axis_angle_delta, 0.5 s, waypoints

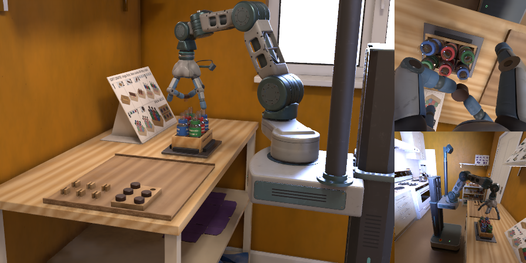R 505 -322 995, 0 1 -100, 51 86 1, 24, tips 0 -21 126, 97 0 156, 0 21 126, -97 0 156. Base. Camera -69 1365 1331, 29 -93 -25, -95 -30 1

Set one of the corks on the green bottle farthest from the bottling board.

position: 1.4 -9.5 -1.8; rotation: -0.62 -0.07 0.78 0.9; gripper: 0.9; thumb: 0.0 0.3 -0.2; index: 0.0 0.0 0.0; middle: 0.0 -0.4 -0.4; ring: 0.0 0.0 0.0
base: 0.0 0.0 0.0
